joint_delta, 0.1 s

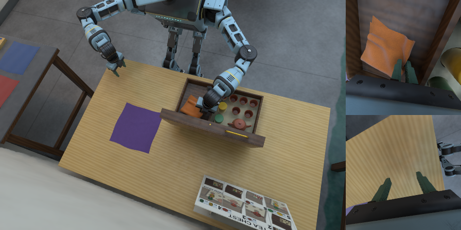R joints 129 47 -90 105 95 -93 -22, 515 -231 81, -1 0 -100, -99 17 1, 68. L joints 114 49 -76 74 93 -89 25, 612 338 32, 1 -22 -98, 0 98 -22, 11. Torso joints 313. Base. Camera 1070 459 1222, -30 -22 -93, -33 94 -11

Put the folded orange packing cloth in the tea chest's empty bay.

L500500500500500500500511 B500500500
